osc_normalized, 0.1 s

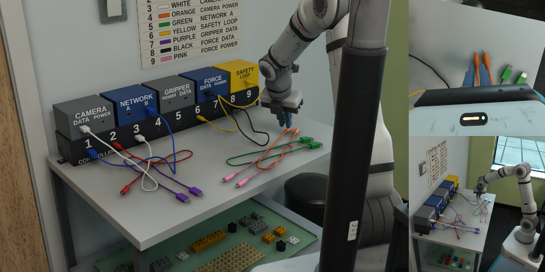R 591 -95 41, 27 -32 -91, -77 -64 0, 11. Camera -541 491 574, 87 -26 -42, -29 -96 -2

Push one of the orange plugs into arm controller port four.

[-0.009, 0.004, -0.014, 0.000, 0.000, 0.000, 0.80]
